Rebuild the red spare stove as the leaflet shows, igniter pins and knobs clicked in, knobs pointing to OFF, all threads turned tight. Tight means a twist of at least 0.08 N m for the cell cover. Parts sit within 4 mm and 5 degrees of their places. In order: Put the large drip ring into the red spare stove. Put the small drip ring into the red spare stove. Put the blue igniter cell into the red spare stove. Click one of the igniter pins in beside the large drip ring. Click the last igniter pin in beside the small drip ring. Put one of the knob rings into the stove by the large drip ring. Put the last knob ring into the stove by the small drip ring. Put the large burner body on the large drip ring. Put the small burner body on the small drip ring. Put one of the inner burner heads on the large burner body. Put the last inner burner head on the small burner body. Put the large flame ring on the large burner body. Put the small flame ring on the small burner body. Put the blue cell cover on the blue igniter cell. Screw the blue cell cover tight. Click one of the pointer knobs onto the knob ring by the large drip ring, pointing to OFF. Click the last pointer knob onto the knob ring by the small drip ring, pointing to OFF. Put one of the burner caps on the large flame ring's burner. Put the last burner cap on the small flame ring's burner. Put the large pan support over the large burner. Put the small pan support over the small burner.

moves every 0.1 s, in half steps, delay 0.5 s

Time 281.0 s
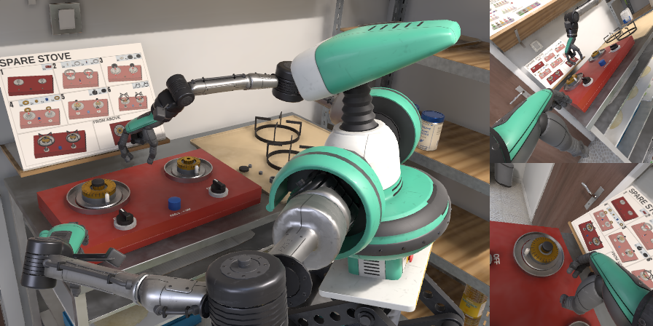C526 R440645549499600503402498521042t515518624i524576625m506575625r490540566l478539559e538599588 L428652444494592539513539409090t515506625i521401626m504401625r488400622l472401604e505602369

R586508568499530498500
R586510568499528498500
R585512570499528498500
R585516568499528498500
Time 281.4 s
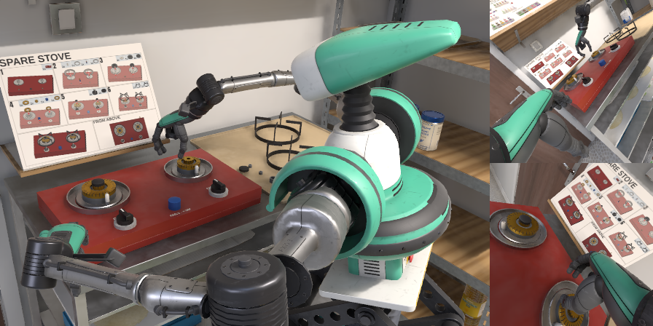C526 R459647564500600502409499541042t515518624i524576625m506575625r490540566l478539559e554599599 L428652444494592539513539409090t515506625i521401626m504401625r488400622l472401604e505602369

R586522566499528498500
R583528565499528498500
R576542563499528498500
R567552555499528498500
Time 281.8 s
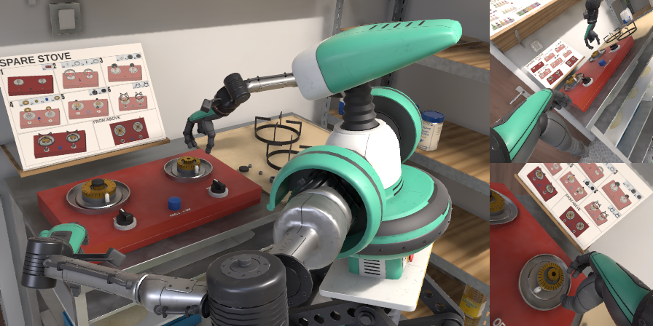C526 R477648578499600501420499560042t515518624i524576625m506575625r490540566l478539559e573601605 L428652444494592539513539409090t515506625i521401626m504401625r488400622l472401604e505601369

R550560540500524500500
R530562526500520500500
R515552512500514500500
R506538504
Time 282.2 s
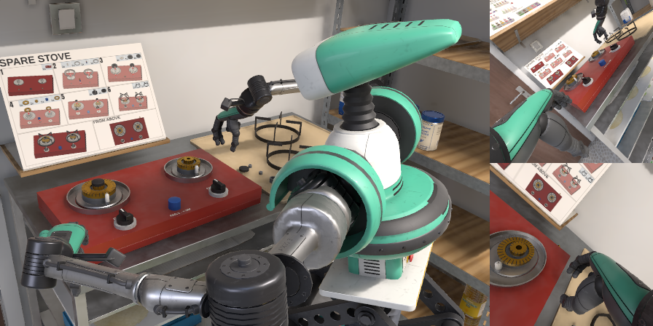C526 R496653593500600501434499575042t515518624i524576625m506575625r490540566l478539559e592605607 L428652444494592539513539409090t515506625i521401626m504401625r488400622l472401604e505601369

R500520500
R500506500
hold
hold
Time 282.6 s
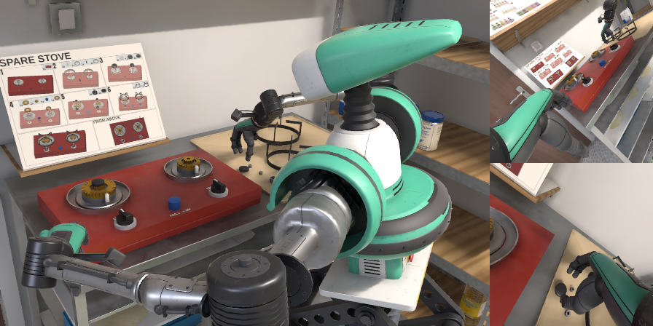C526 R507665602500600500449500586042t515518624i524576625m506575625r490540566l478539559e602609605 L428652444494592538513539409090t515506625i521401626m504401625r488400622l472401604e505601369

R501512502499502498500
R503524503
R503528501
R502522499
R502512499
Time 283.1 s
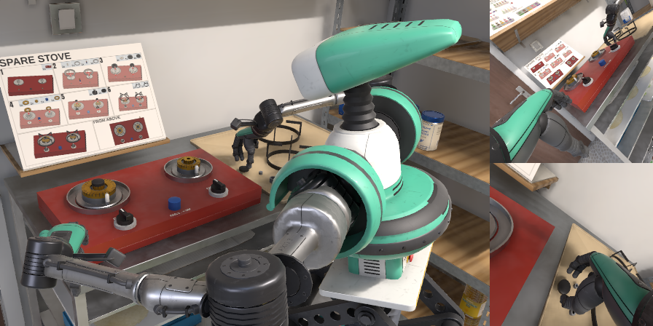C526 R508671602500600500452500588042t515518624i524576625m506575625r490540566l478539559e601610605 L428652444494592538513539409090t515506625i521401626m504401625r488400622l472401604e505601369

hold
R500500500
Rt500503500i500498500m500497500
Rt500505500i500496500m500495500
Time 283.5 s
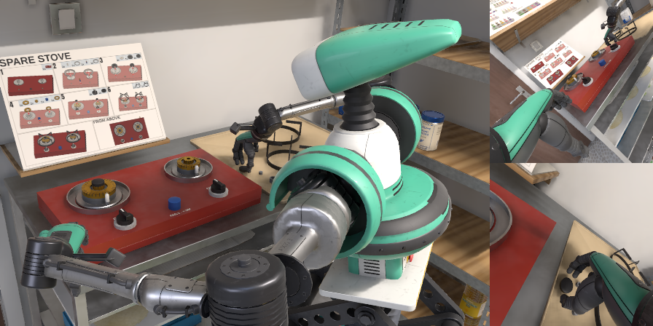C526 R508675603501600500452500588042t515518624i524576625m506575625r490540566l478539559e601610606 L428652444494592538513539409090t515506625i521401626m504401625r488400622l472401604e505601369

Rt500505500
Rt500504500i500496500m501495500
Rt500504500i500496500m501495500
Rt500504500i500496500m500495500
Rt500501500i500496500m499500500
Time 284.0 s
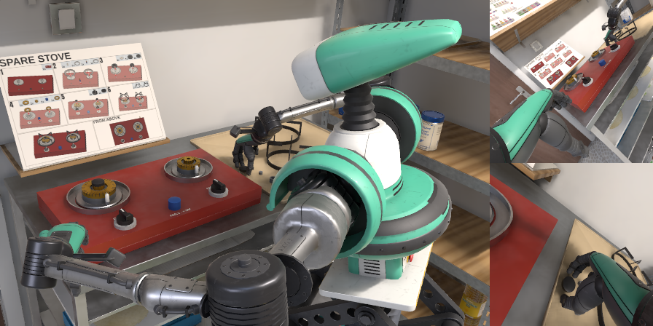C526 R508677603500600500452500588041t515519624i524575625m506574625r490540566l478539559e601611606 L428652444494592538513539409090t515506625i521401626m504401625r488400622l472401604e505601369

Rt500499500i500496501
Ri500496501
Rt500505499i499500499m500497499
Rt501511498i499498499m500495499r500500498l501500499
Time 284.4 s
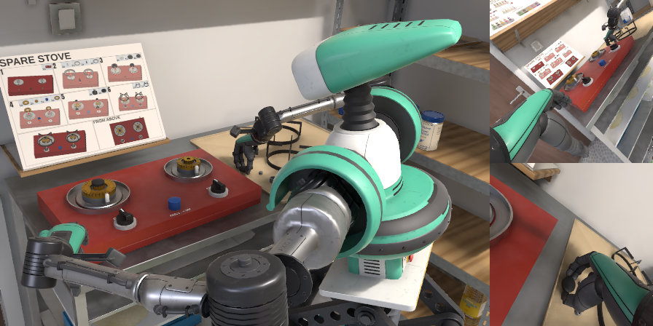C526 R508677603500600500452500588030t515524624i524570625m507568625r490540566l478539559e601611606 L428652444494592538513539409090t515506625i521401626m504401625r488400622l472401604e505601369

Rt501510498i499498499r500500497l501500497
R500498500t501509498i499496499m500495499
R500486500t500510498i499494499m500494498r500500497l501500497
R500472500t500511497i499494498m500493497r500500497
